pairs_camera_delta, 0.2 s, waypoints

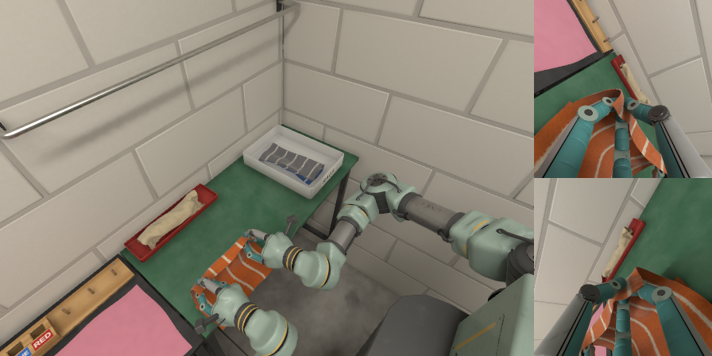R -56 166 811, -75 -21 63, 25 79 56, 0, tips 0 -4 147, 0 10 143, -9 6 147. L -163 267 720, -75 -21 63, -25 -79 -56, 0, tips 0 7 148, 7 -5 148, -5 -5 149. Base. Camera 1625, -3 -70 -72

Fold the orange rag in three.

R: position x=-2 y=+10 z=+13 rotation rx=+0.2 ry=+0.4 rz=-0.3 grip=+11 thumb thumb_x=+0 thumb_y=+18 thumb_z=-11 index index_x=-10 index_y=-16 index_z=-10 middle middle_x=+22 middle_y=-13 middle_z=-16 | L: position x=-2 y=+10 z=+13 rotation rx=-0.5 ry=+0.2 rz=-0.1 grip=+21 thumb thumb_x=+0 thumb_y=-20 thumb_z=-12 index index_x=-24 index_y=+15 index_z=-18 middle middle_x=+24 middle_y=+16 middle_z=-19 | base forward=+0 left=+0 turn_left=+0.0
